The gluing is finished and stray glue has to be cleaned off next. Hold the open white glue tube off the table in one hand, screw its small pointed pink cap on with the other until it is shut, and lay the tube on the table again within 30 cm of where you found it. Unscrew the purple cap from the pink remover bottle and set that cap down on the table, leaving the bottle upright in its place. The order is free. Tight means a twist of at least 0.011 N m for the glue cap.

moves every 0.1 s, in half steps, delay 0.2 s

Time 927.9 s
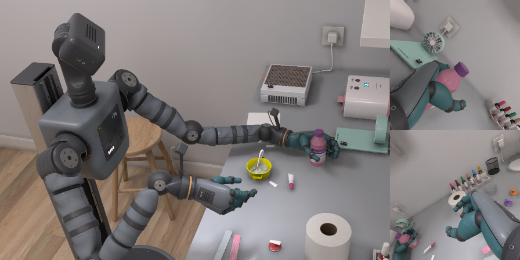C536 R511711470572541557562500422026t515518624i515575625m506543574r490540566l478539559e414733435 L578743532539507408408505462055t515489625i520420625m504420625r488419622l473419609e472732560

Lt500496500i500505500m500505500r500505500l500504500
Lt500496500i500505500m500505500r500505500l500504500
Lt500495500i500505500m500505500r500505500l500504500
Lt500495500i500505500m500505500r500505500l500504500
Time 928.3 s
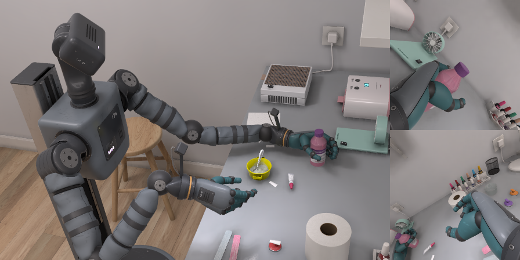C536 R511711470572541557562500422026t515518624i515575625m506543574r490540566l478539559e414733435 L578743532539507408408505461044t515485625i521426625m504427625r488425622l473424609e472731560

Lt500494500i500505500m500505500r500505500l500505500
Lt500494500i500505500m500505500r500505500l500505500
Lt500494500i500505500m500505500r500505500l500505500
Lt500494500i500506500m500505500r500505500l500505500
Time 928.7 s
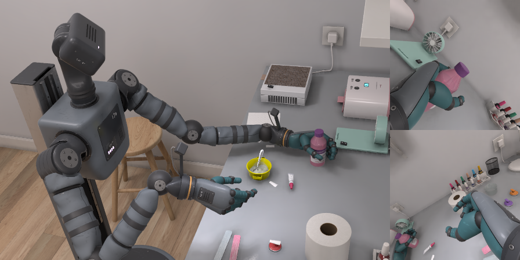C536 R511711470572541557562500422026t515518624i515575625m506543574r490540566l478539559e414733435 L578743532539507408408505461032t515479625i521433626m504433625r488432622l472429609e472731560

Lt499494500i500500499m500505500r500505500l500505500
Lt499499500i500499500m500505500r500505500l500505500
Lm500505500r500505500l501500500
Lm500505500r500505500l501499500
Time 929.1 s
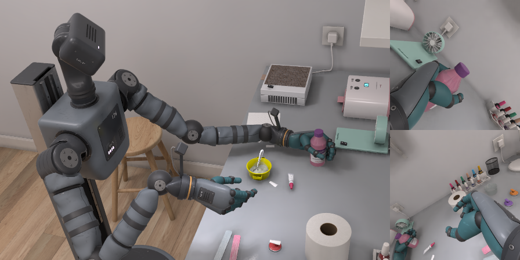C536 R511711470572541557562500422026t515518624i515575625m506543574r490540566l478539559e414733435 L578743532539507408408505462020t515473625i521437625m504439625r488438622l472436609e473731560

Lm500505500r500505500
Lm500505500r500505500
Lt502479494i499510497m500503498r500502500l500501500
Lt504462485i499519493m500507495l500502499
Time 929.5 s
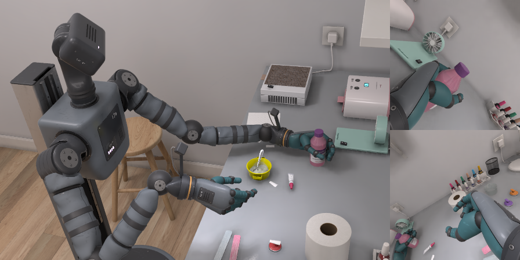C536 R511711470572541557562500422026t515518624i515575625m506543574r490540566l478539559e414733435 L578743532539507408408505462019t515474625i521436626m504446626r488445622l473436610e472731560

Lt506455475i499524489m501509493l500504499
Lt504466481i499520491l501506499
Lt503472485i499516494m500503498
Lt502473486i501514495l501505499
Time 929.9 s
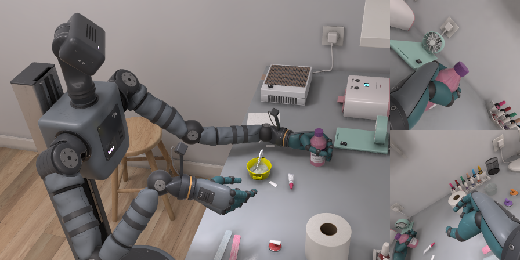C536 R511711470572541557562500422026t515518624i515575625m506543574r490540566l478539559e414733435 L578743532539507408408505461000t517458620i521445622m505453621r488447622l473437609e472732560

Ll501505499
hold
hold
hold
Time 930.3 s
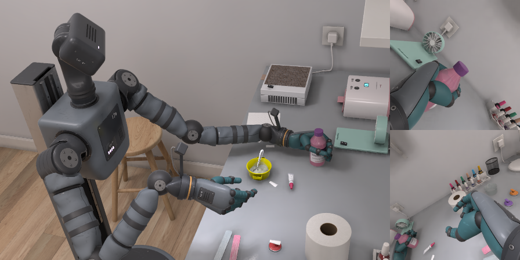C536 R511711470572541557562500422026t515518624i515575625m506543574r490540566l478539559e414733435 L578743532539507408408505462000t517459620i521446621m505455620r488447622l473440608e472731560

hold
L496496500t501470485i498512496
L496494500
hold
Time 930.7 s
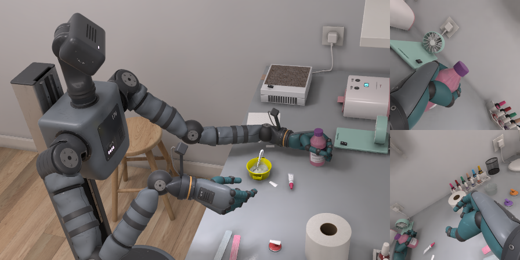C536 R511711470572541557562500422026t515518624i515575625m506543574r490540566l478539559e414733435 L578743532539507408408505461000t518460620i522447621m505456620r488447622l474440608e472732560

hold
hold
L496478500
L496458500t500471486l501505499
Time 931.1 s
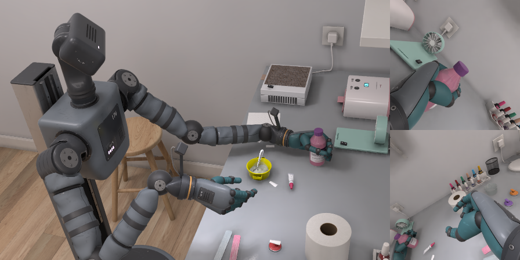C536 R511711470572541557562500422026t515518624i515575625m506543574r490540566l478539559e414733435 L578743532539507408408505462000t517460620i521445622m505456620r488447622l473440608e472732560

L494446499
L491440495
L476446485e482518502
L458458473e469530508
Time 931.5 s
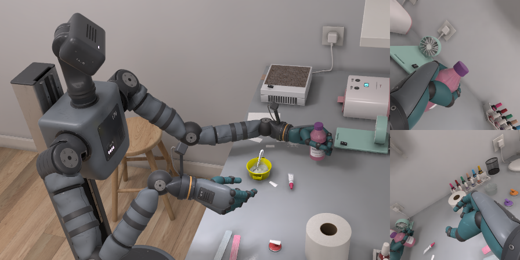C536 R511711470572541557562500422026t515518624i515575625m506543574r490540566l478539559e414733435 L578736532539507408408505461000t517460620i521446622m505456620r488447622l474440608e471733560

L445476460e457538511
L433490450e451540512
L429496446e449536510
L429496446e453530508
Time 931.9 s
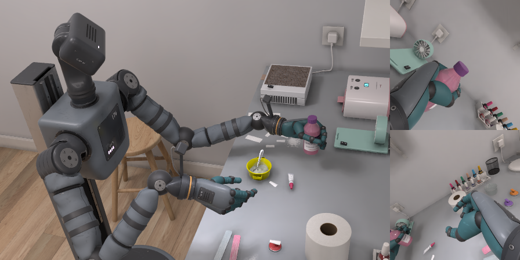C536 R511711470572541557562500422026t515518624i515575625m506543574r490540566l478539559e414733435 L570727526539508408408505461000t517460620i521446622m505456620r488447622l474440608e464740561

L429498446e454526502
L431498448e455522497
L431498448t499472487e455518493
L429498450e457516491
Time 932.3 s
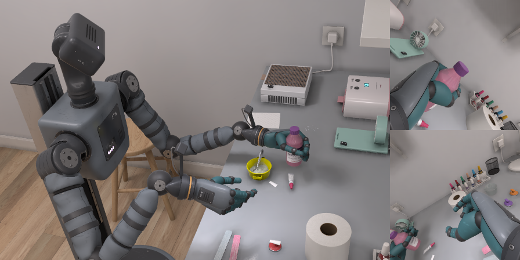C536 R511711470572541557562500422026t515518624i515575625m506543574r490540566l478539559e414733435 L555727515539507408408505461000t517460620i521446622m505456620r488447622l474440608e452747562

L429498450e456512489
L431498448e458510487
L431498448e458508485
R499500504 L431502450e458506485
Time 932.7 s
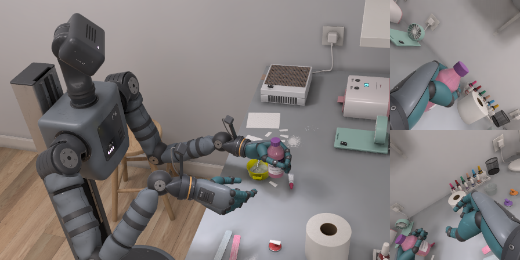C536 R511711470572541557562500422026t515518624i515575625m506543574r490540566l478539559e414733435 L540726503539507408408505461000t516460620i521446622m505456620r488447622l474440608e440751560

R496504517 L434506452e458504485
R496508531 L440514457e458502487
R495512543 L460532471e470502502
R494514549 L478548487e486504514
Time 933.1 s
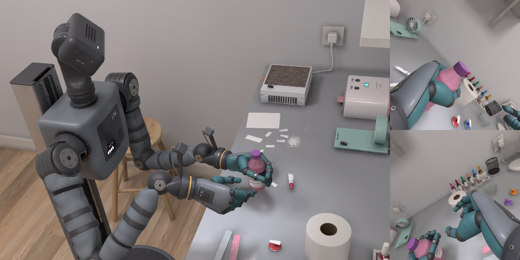C536 R511712471572541557562500422026t515518624i515575625m506543574r490540566l478539559e415734436 L525727491539507408408505461000t516460620i521446622m505456620r488447622l474440608e430753556

R494516551 L492554497e492504517
R494516551 L496550500e496502513
R494516551 L498538502e499500508
R494514549 L498524502e503500506
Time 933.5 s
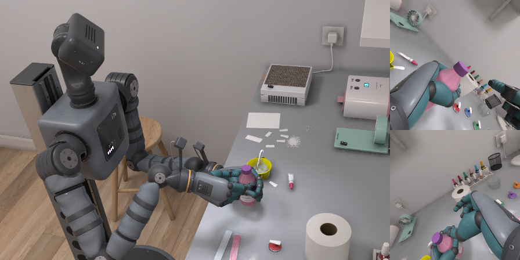C536 R510715481572541557562500422026t515518624i515575625m506543574r490540566l478539559e417738442 L519736487539507408408505461000t516460620i521446622m505456620r488447622l474440608e424754557

R495510539 L500516502t499472487i499512496l501506498e502500504
R495508529 L500514502e502500502
Le502500500
R499502504 L498508502
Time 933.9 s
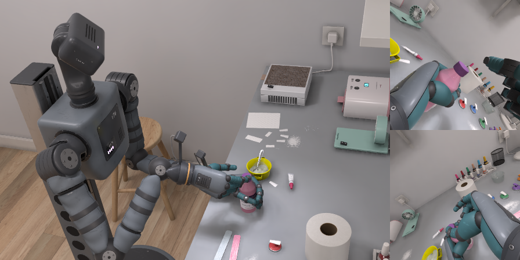C536 R509718491572541557562500422026t515518624i515575625m506543574r490540566l478539559e419741449 L519743487539507408408505462000t516460620i521446622m505456620r488447622l474441608e423754559

hold
hold
R505510509
R512522517
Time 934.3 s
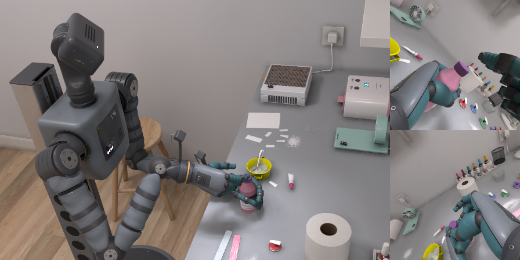C536 R509719493572541557562500422026t515518624i515575625m506543574r490540566l478539559e419742450 L519743487539507408408506462000t516460620i522445623m505456620r488447622l474442607e424754559

R515530520
R512534519
R510534513
R507530509
